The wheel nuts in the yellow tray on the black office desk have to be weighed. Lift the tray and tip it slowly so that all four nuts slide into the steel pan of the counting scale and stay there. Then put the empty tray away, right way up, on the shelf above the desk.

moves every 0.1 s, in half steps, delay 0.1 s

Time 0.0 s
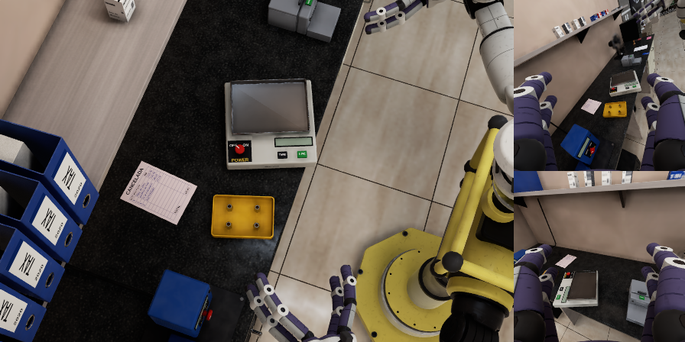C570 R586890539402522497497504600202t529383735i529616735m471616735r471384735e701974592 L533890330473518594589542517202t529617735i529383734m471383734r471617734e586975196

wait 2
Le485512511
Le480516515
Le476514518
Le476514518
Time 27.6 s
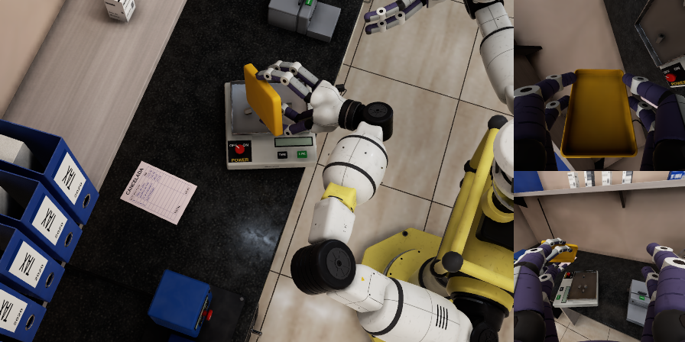C570 R586891539402521496497504600202t529383735i529616735m471616735r471384735e701974592 L517934479413529541511591459098t529562734i529438734m471421734r471579735e546886339

L476450459529488485500
L475454460529488485500
L476454459529486486500
L476454459529486486500
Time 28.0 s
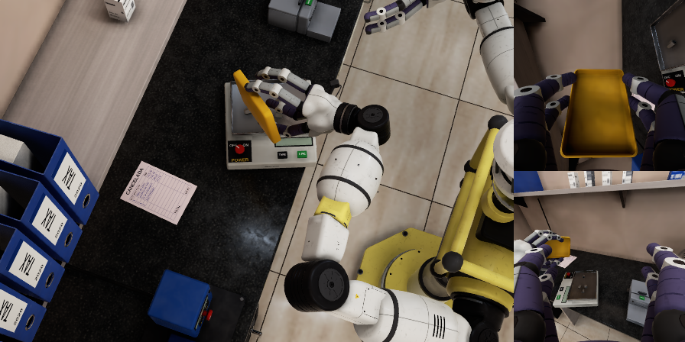C570 R586890539402521496497504600202t529383735i529616735m471616735r471384735e701974592 L512924470414531540526595482098t529562734i529438734m471421734r471579735e542888328

L476454459529486485500
L476456459529486485500
L476456459529486486500
L475456460529484486500
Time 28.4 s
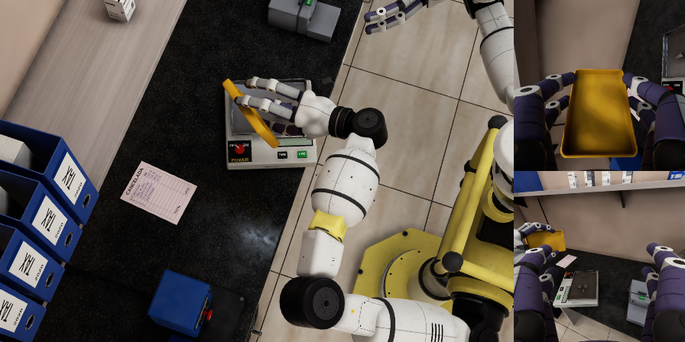C570 R586891540402521496497504600202t529383735i529616735m471616735r471384735e701974592 L507915461414533538539592507098t529562734i529438734m471421734r471579735e539890319

L476458459529484486500
L476458459529486486500
L476458457529486486500
L475456455529486485500
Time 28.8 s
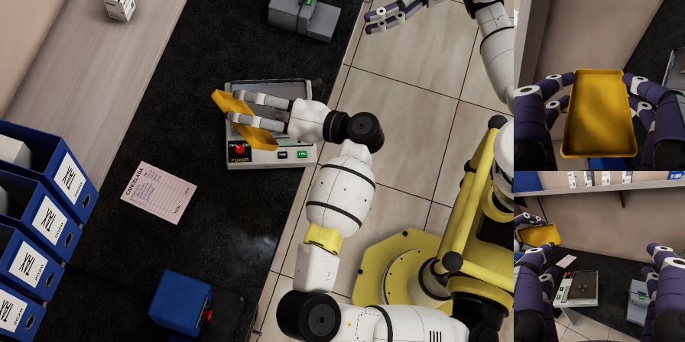C570 R586891540402521496497504600202t529383735i529616735m471616735r471384735e701974592 L502906452414535537547582532098t529562734i529438734m471421734r471579735e537892311

L476456457529486485500
L476456457529484486500
L473456456529482486500
L473454456527484487500
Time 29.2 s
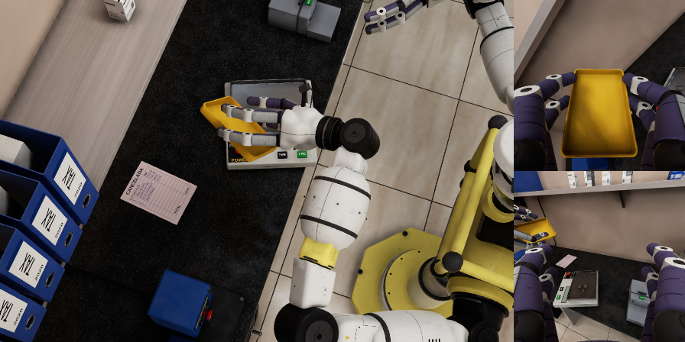C570 R586890539402522496497504600202t529383735i529616735m471616735r471384735e701974592 L496897442414537536552566555098t529562734i529438734m471421734r471579735e536895303

L475452454527484487500
L473452450529484486500
L474450452529484486500
L472448452529484486500
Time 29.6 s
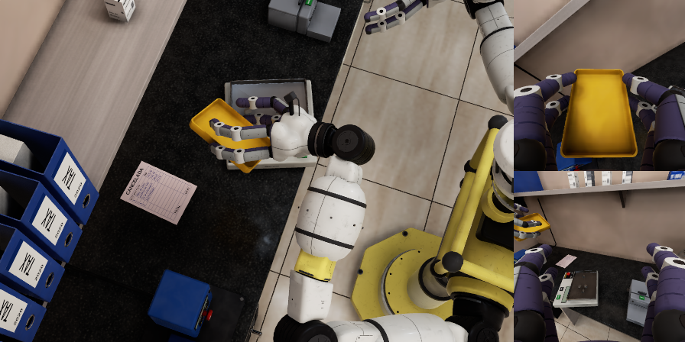C570 R586890539402521496497504600202t529383735i529616735m471616735r471384735e701974592 L491887432415540535551546573098t529562734i529438734m471421734r471579735e535896297

L471442448529482486500
L470438445529482486500
L470434445527482487500
L469430443527482487500
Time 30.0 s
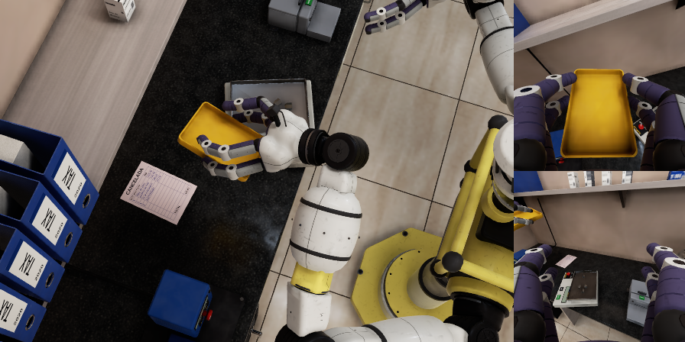C570 R586890539402521497497504600202t529383735i529616735m471616735r471384735e701974592 L484875421416542533545521587098t529562734i529438734m471421734r471579735e535896292

L469422443526484490500
L470418445525486492500
L477428455515490495500
L484442469506494500500
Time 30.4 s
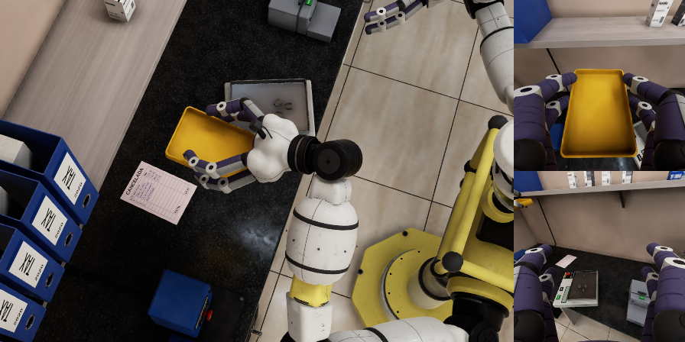C570 R586890539402522497497503600202t529383735i529616735m471616735r471384735e701974592 L477859409416544532536500593098t529562734i529438734m471421734r471578735e537893288

L493466485
hold
L500500500
L500500500
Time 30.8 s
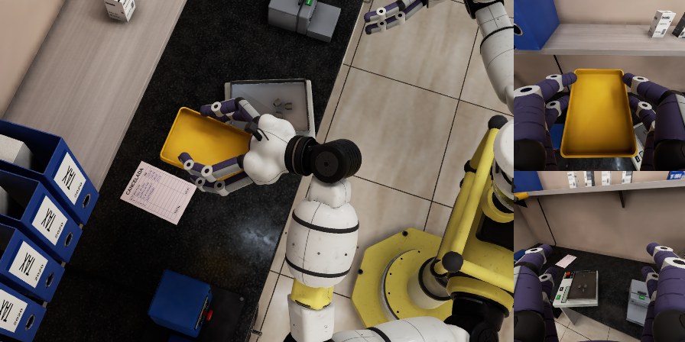C570 R586891539402522497497503600202t529383735i529616735m471616735r471384735e701974592 L476853406416543532535499594098t529562734i529438734m471421734r471578735e539891287

hold
hold
hold
R500496500e511492503 L500494500
R500484500e533470506 L502482499e501484502
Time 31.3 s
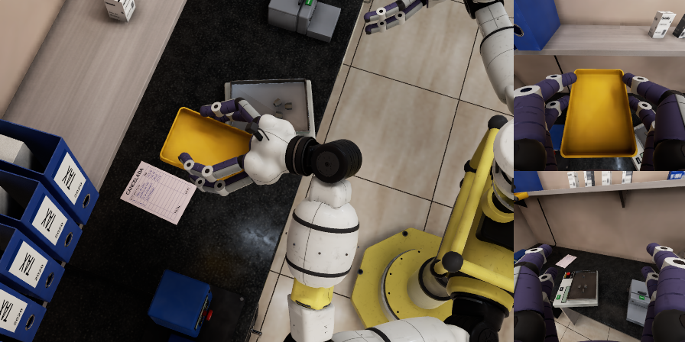C570 R586891539402522497497504600202t529383735i529616735m471616735r471384735e701974592 L476853406415543531535500594098t529562734i529438734m471421734r471578735e539891287

R502468499e549448509 L502466499e501468502
R504454501e549434508 L504454499e503454503
R504446501e538430507 L502446499e506446504
R502448499e529436505 L500448500e506448504
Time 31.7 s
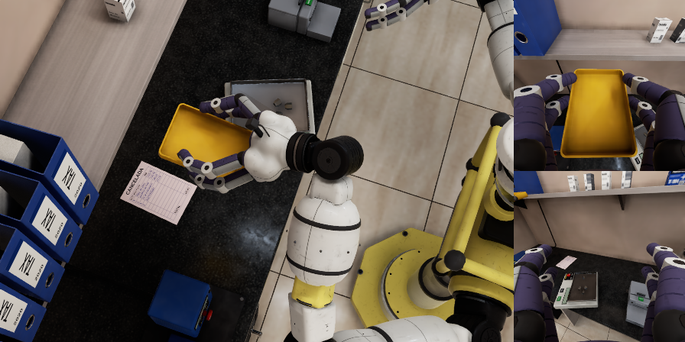C570 R586884539402522497498503600202t529383735i529616735m471616735r471384735e709964594 L476847406415543531535500594098t529562734i529438734m471421734r471578735e539885288

R500456500e524448503 L500454500e503454503
R500460500e521456502 L500460500e500460500
R501460502e521454502 L500460500e500458500
R501460502e521452502 L500458500e500458500
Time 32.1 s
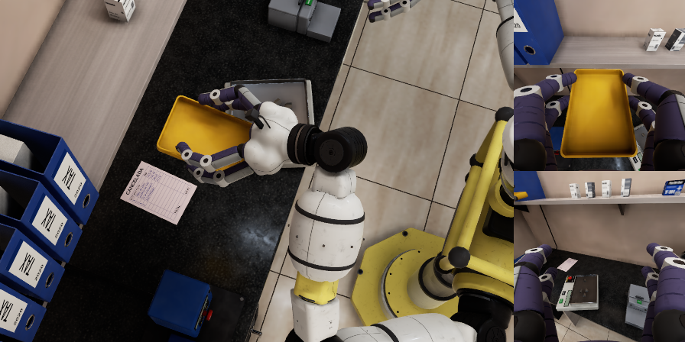C570 R586874539402522497498503600202t529383735i529616735m471616735r471384735e713951594 L476837406415543531535500594098t529562734i529438734m471421734r471578735e540875288

R502462499e519454500 L502460499e500458500
R500462500e521452502 L500460500e500458500
R500470500e530456501 L500468500e499462496
R502482499e527470500 L502482499e499476496
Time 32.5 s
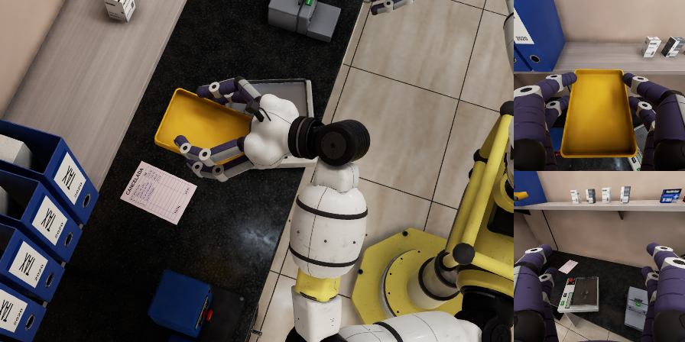C570 R586866540402522497497503600202t529383735i529616735m471616735r471384735e717941595 L476828406415543531535500594098t529562734i529438734m471421734r471578735e540866288

Re519488500 L502494499
hold
hold
hold
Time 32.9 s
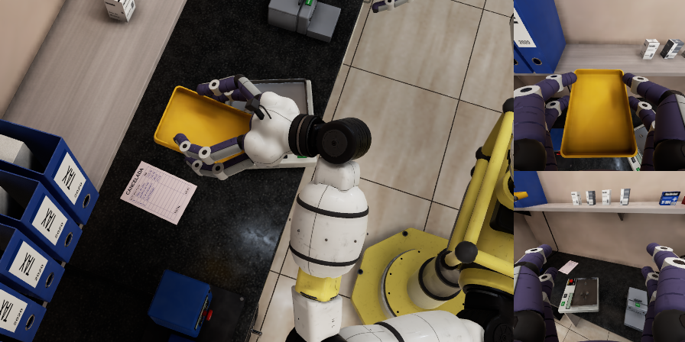C570 R586864539402522497497503600202t529383735i529616735m471616735r471384735e721937595 L476827406415543531535500594098t529562734i529438734m471421734r471578735e540864287

hold
hold
hold
hold
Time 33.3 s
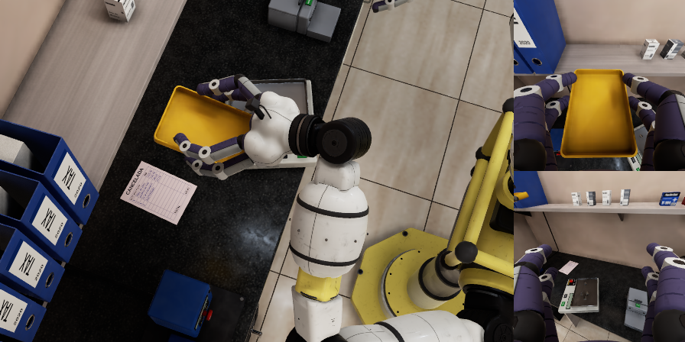C570 R586864539402522497497504600202t529383735i529616735m471616735r471384735e721937595 L476826406415543531535500594098t529562734i529438734m471421734r471578735e540864287

hold
hold
hold
hold
hold
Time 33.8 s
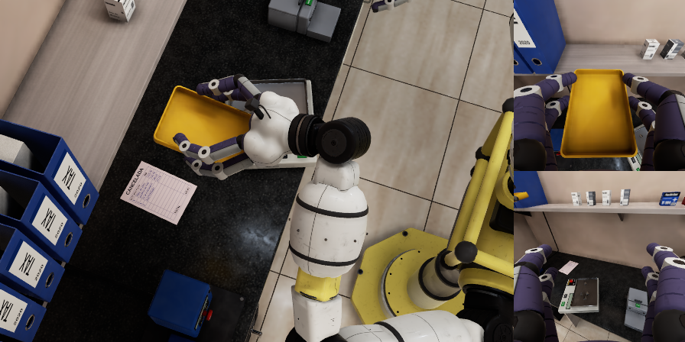C570 R586864539402522497497504600202t529383735i529616735m471616735r471384735e721937595 L476826406415543531535500594098t529562734i529438734m471421734r471578735e540864287

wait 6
L479498507
L453498517499500498500
L427500528
L410500533
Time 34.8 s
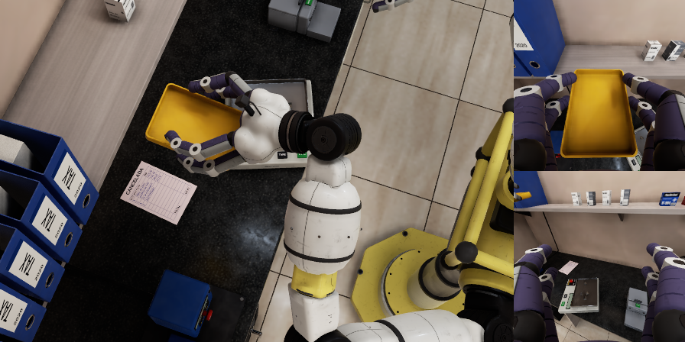C570 R586864539402522497497503600202t529383735i529616735m471616735r471384735e721937595 L467826409416544531535500594098t529562734i529438734m471421734r471578735e539864291

L404498535
L402498534503500501500
L402500535
L400500536
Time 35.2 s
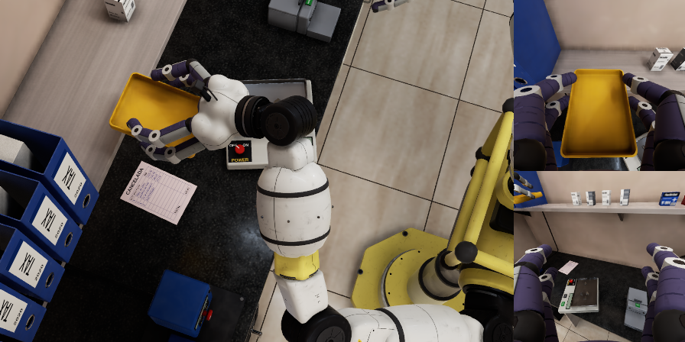C570 R586864539402522497498503600202t529383735i529616735m471616735r471384735e721937595 L448827415417546531535499594098t529562734i529438734m471421734r471578735e538864300

L398502537
L400506536
L404514535
L405522532
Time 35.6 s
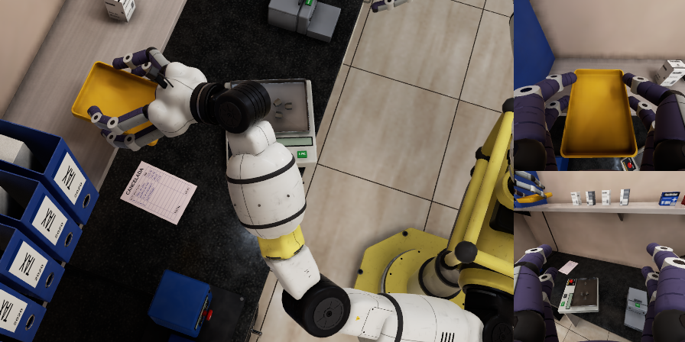C570 R586864539402522497498503600202t529383735i529616735m471616735r471384735e721937595 L427828423417547531535499594098t529562734i529438734m471421734r471578735e539864314

L424534526
L451540518502498506500
L475534508
L490528503
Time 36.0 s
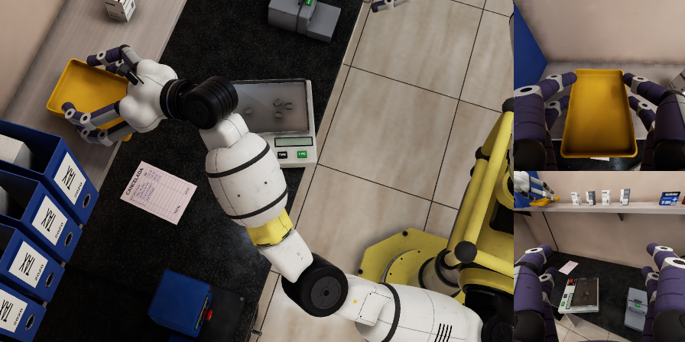C570 R586864539402522497497503600202t529383735i529616735m471616735r471384735e721937595 L412836428417546531534499594098t529562734i529438734m471421734r471578735e539866325

L498522501
L501520502
L501518502
L500518500
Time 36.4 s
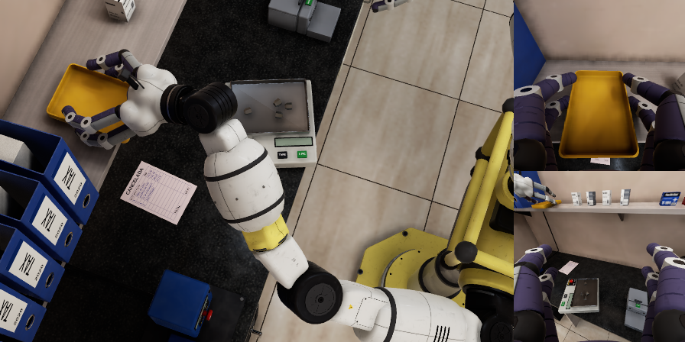C570 R586864539402522496497504600202t529383735i529616735m471616735r471384735e721937595 L412840428416544531534499594098t529562734i529438734m471421734r471578735e536870322

L499514498
L499506498
L498506501
hold
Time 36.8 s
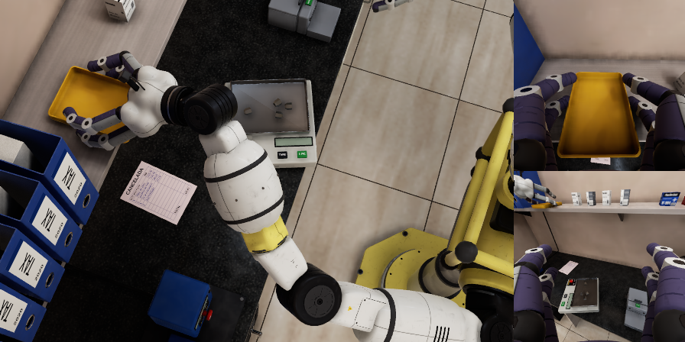C570 R586864539402522497497504600202t529383735i529616735m471616735r471384735e722937595 L412842428416544531534499594098t529562734i529438734m471421734r471579735e535871321

hold
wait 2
L497502499
L497498499t500512500i500488500m500556492r500445492
L498496501t500524500i500476500m500545497r500455496
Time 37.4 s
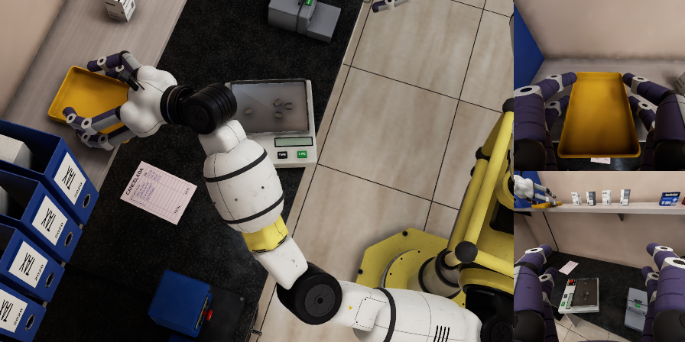C570 R586864539402522497497504600202t529383735i529616735m471616735r471384735e721937595 L412842428416545531534499594098t529562734i529438734m471421734r471579735e536871321

Lt500527500i500472500m500538500r500463499
L500498500t500519500m500536501r500466500
Lm500534501r500468501
Lm500531501r500470501
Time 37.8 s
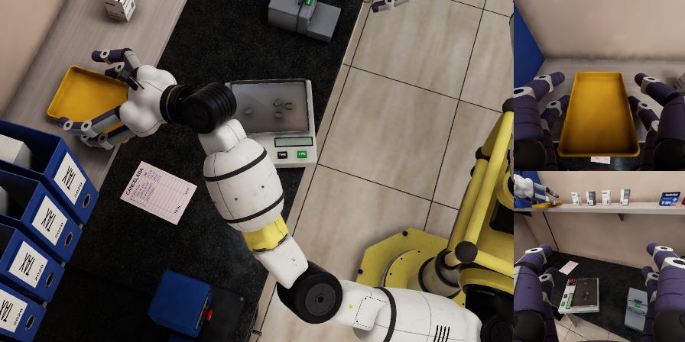C570 R586864539402522497497504600202t529383735i529616735m471616735r471384735e721937595 L412841428416545531534499594155t529591735i529410735m471420736r471579736e536871322

Lm500529500r500472501
Li500499500m500526500r500474500
Lm500524500r500477500
Lm500521500r500479500
Lm500519500r500481500
Lm500516500r500484500
Lm500514500r500486500
Lm500512500r500488500
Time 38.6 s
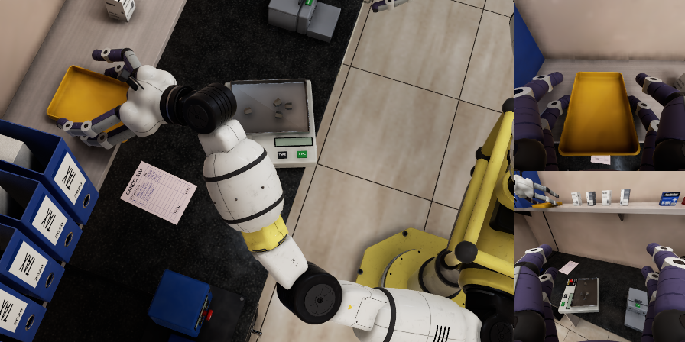C570 R586864539402522497497504600202t529383735i529616735m471616735r471384735e721937595 L411841428416545531534499594158t529592735i529408735m471420737r471581737e536871322

Lm500509499r500490499
Lm500507499r500492499
Lm500505499r500495499
Lm500503500r500497500
Lm500501500r500499500
Lm500499500r500501500
Lm500497500r500502500
Lm500495500r500504500
Lm500493499r500506499
Lm500493499r500508499
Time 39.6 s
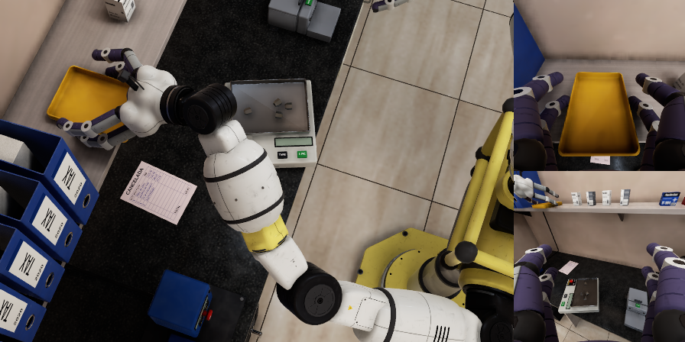C570 R586864539402522497497503600202t529383735i529616735m471616735r471384735e721937595 L411841428416544531534499594158t529592735i529408735m471416736r471584736e536871321

Lm500494499
hold
Lr500502500
hold
L502498499
L511480496
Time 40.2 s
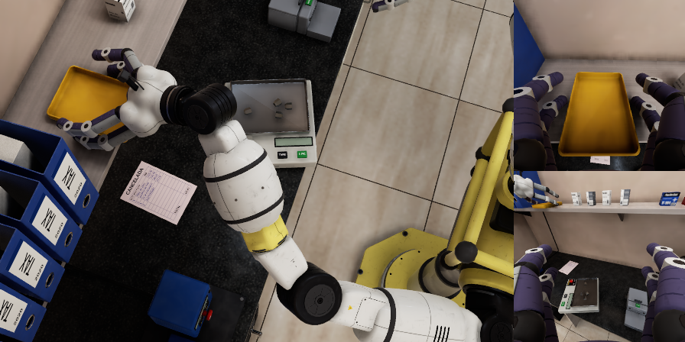C570 R586864539402522497497504600202t529383735i529616735m471616735r471384735e721937595 L411841428416544531534499594158t529592735i529408735m471409735r471591735e536871321

L526462490
L553448481
L575446472t500505500i500494500m500494500r500506500
L590452465t500514500i500482500m500482500r500518500
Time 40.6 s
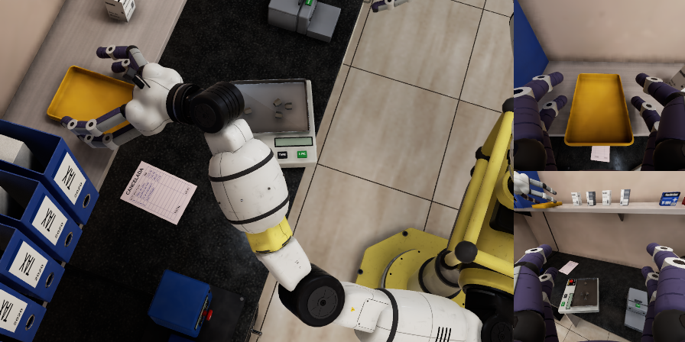C570 R586864540402522496497504600202t529383735i529616735m471616735r471384735e721937595 L417835426416544531534499594158t529592735i529408735m471409735r471591735e537868319

L595466463t500526500i500476500m500475500r500524500
L600478464t500519500
L604484463e503494449
L599490462t500501500
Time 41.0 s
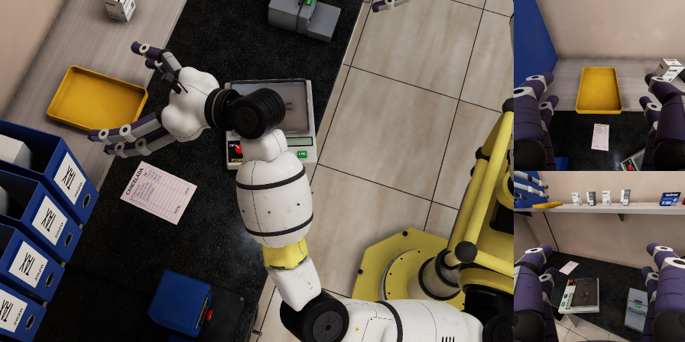C570 R586864539402521496497504600202t529383735i529616735m471616735r471384735e722937595 L440826418415542531534499594202t529617735i529384734m471383734r471616735e538865302

L595494463
L580498468
L562500476
L532502488
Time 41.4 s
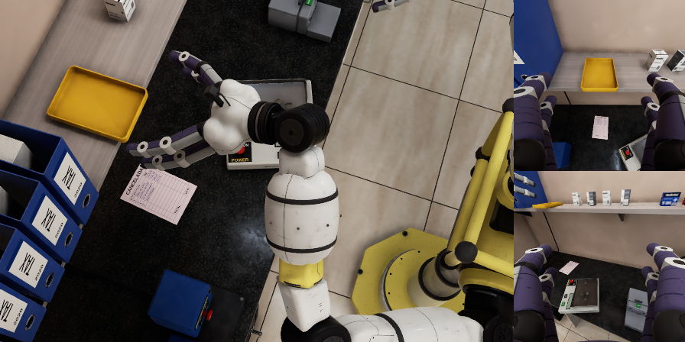C570 R586864539402521496497504600202t529383735i529616735m471616735r471384735e722937595 L458825411415542532534499594202t529617735i529383735m471383734r471617735e538865294

R498500501
hold
hold
L502508520
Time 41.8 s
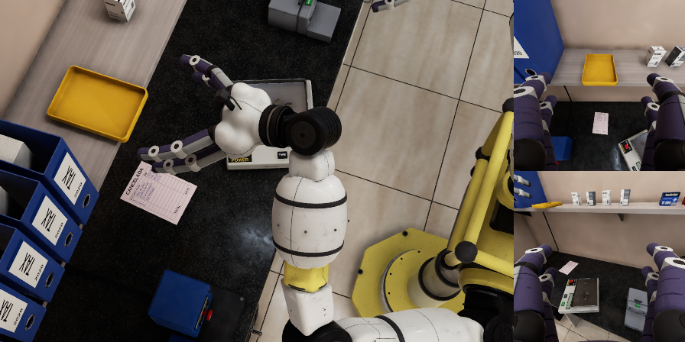C570 R586864540402522497497504600202t529383735i529616735m471616735r471384735e721937595 L462825410416544531534499594202t529617735i529383735m471383734r471617735e539864293

L502516546
L498528572
L493534584
L493538590
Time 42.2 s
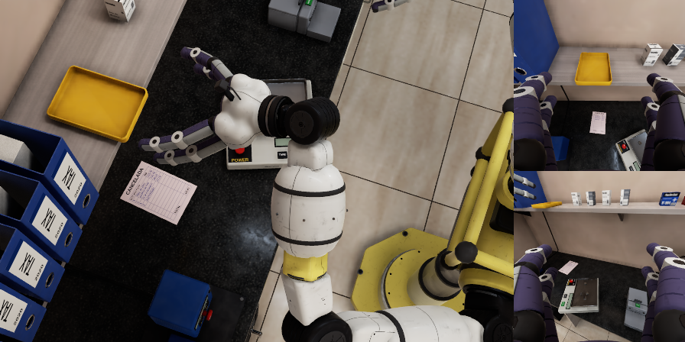C570 R586864540402522497498503600202t529383735i529616735m471616735r471384735e721937595 L462829421416545531535499594202t529617735i529383735m471383734r471617735e538864303

L491538591
L482538588
L471536574
L462526552
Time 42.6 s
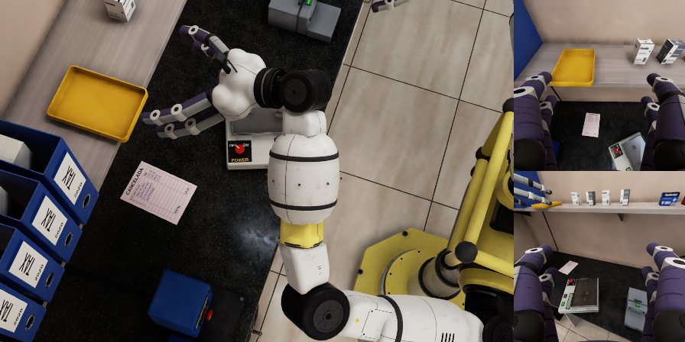C570 R586864539402522497498503600202t529383735i529616735m471616735r471384735e721937595 L459836437416545530534499594202t529617735i529383735m471383734r471617735e538864314

L458512532
L459502517
L464500512
L470500510
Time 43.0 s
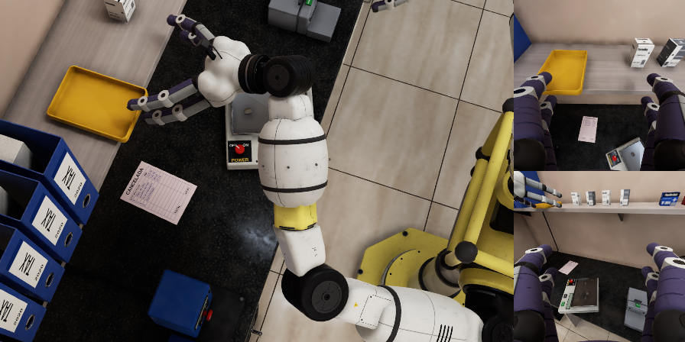C570 R586864539402522497498503600202t529383735i529616735m471616735r471384735e721937595 L451840446416546530534499594202t529617735i529383735m471383735r471617735e538866323

L470500510
L467500508m500501500
L468500510
L470500510
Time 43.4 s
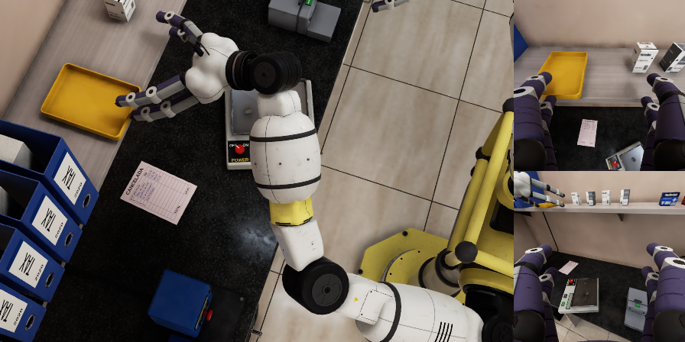C570 R586864539402522497497503600202t529383735i529616735m471616735r471384735e721937595 L443840448416545530534499594202t529617735i529383735m471382734r471617735e539866328

L476500510m500502501
L485500505
hold
hold
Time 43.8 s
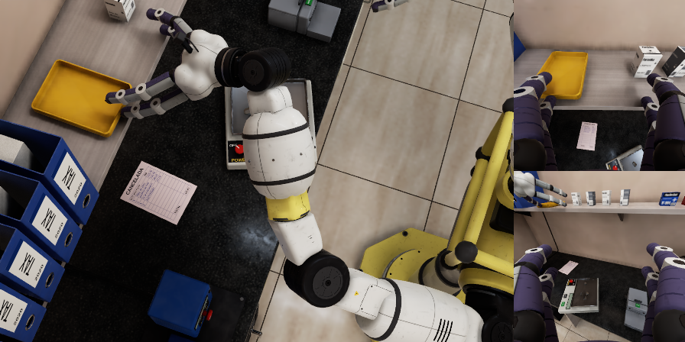C570 R586864540402522497497503600202t529383735i529616735m471616735r471384735e721937595 L439840450416545531534499594202t529617735i529383735m471382734r471617735e540866330

hold
L517496495
L538490488
L562478476
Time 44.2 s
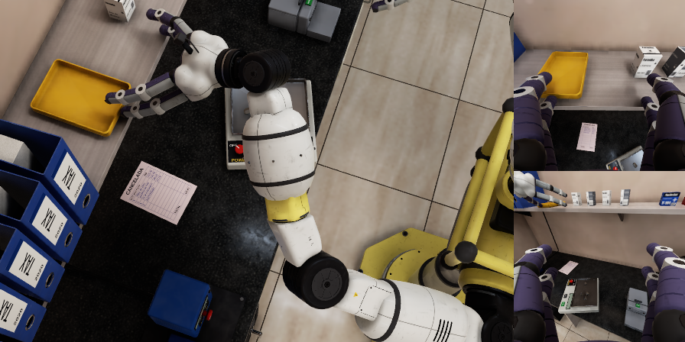C570 R586864540402522496497504600202t529383735i529616735m471616735r471384735e721937595 L441840449416544531534499594202t529617735i529383735m471384735r471617735e539866327

L573472472m500499500
L579466473
L580462474
L578458473
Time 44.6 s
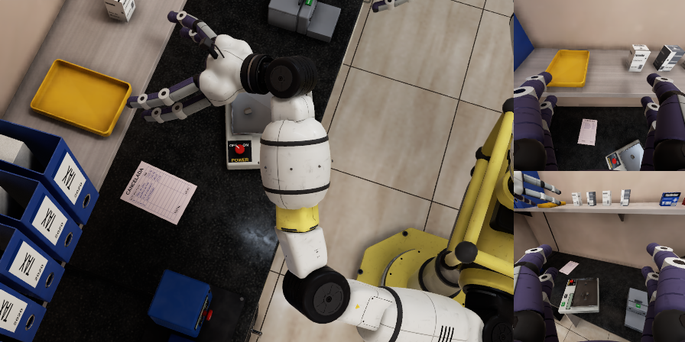C570 R586864539402521496497504600202t529383735i529616735m471616735r471384735e721937595 L457834444415543532535499594202t529617735i529383735m471383735r471617735e540862319

L571460473
L557466480
L542476487
L521488493
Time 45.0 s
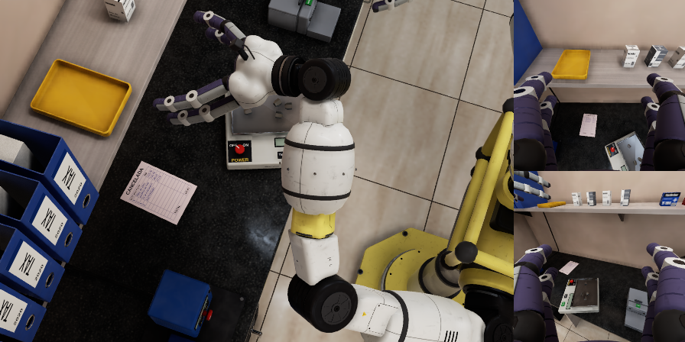C570 R586864539402521496497504600202t529383735i529616735m471616735r471384735e721937595 L470826439416543532535499594202t529617735i529383735m471383735r471617735e542857316

L508496498
hold
hold
hold
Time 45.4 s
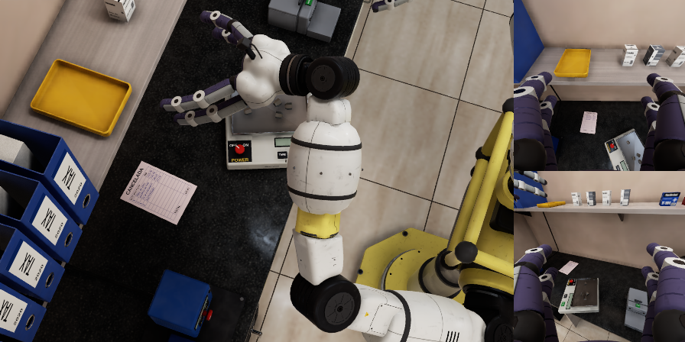C570 R586864539402522497497503600202t529383735i529616735m471616735r471384735e721937595 L472825438416544531534499594202t529617735i529383735m471383735r471617735e543857316

hold
hold
hold
hold
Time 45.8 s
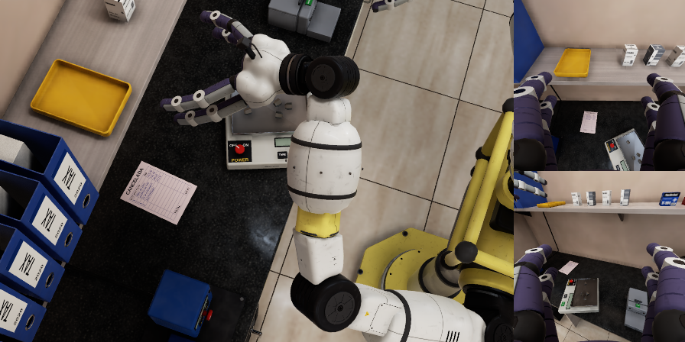C570 R586864539402522497497504600202t529383735i529616735m471616735r471384735e721937595 L472825438416544531534499594202t529617735i529383735m471383735r471617735e543857316

hold
hold
hold
hold
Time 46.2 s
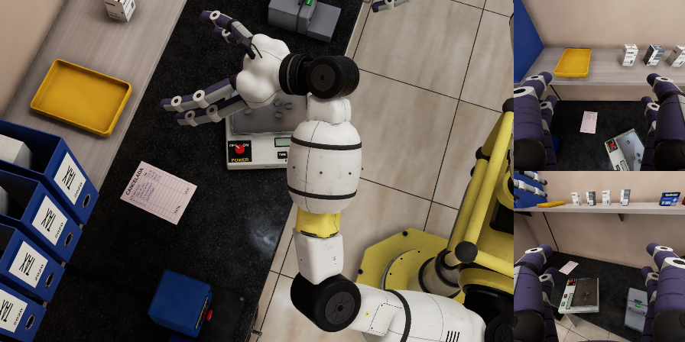C570 R586864539402522497497503600202t529383735i529616735m471616735r471384735e721937595 L472825438416544531534499594202t529617735i529383735m471383735r471617735e543857316

done
